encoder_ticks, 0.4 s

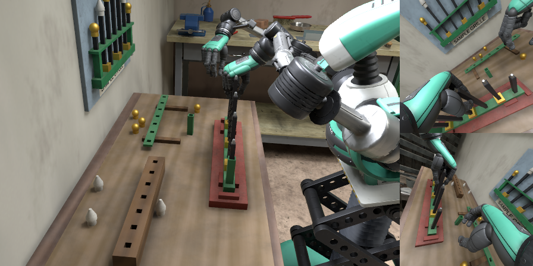R joints 99 74 -57 98 123 -79 -27, 511 -266 206, -5 22 -97, 53 83 17, 30, tips 15 24 124, 24 70 126, 6 70 125, -10 40 66, -21 39 59. L joints 135 18 -86 110 82 -93 95, 455 -66 207, 2 -4 -100, -100 -3 -2, 4, tips 15 -32 124, 16 -57 126, 7 -45 63, -10 -43 56, -22 -42 51. Torso joints 131. Base. Camera 497 935 615, 5 -88 -48, -100 -8 5
3172,2894,1394,3165,3447,1149,1736,30,15,24,124,24,70,126,6,70,125,-10,40,66,-21,39,59,3587,2250,1064,3298,2980,993,3124,4,15,-32,124,16,-57,126,7,-45,63,-10,-43,56,-22,-42,51,131,0,0,2048

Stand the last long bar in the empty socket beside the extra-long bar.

3191,2679,1326,3061,3353,1127,1625,32,15,23,124,23,71,125,6,70,126,-10,40,66,-21,39,59,3597,2248,1074,3287,2991,984,3113,15,15,-25,124,15,-67,125,7,-45,65,-10,-43,59,-22,-42,54,129,0,0,2048
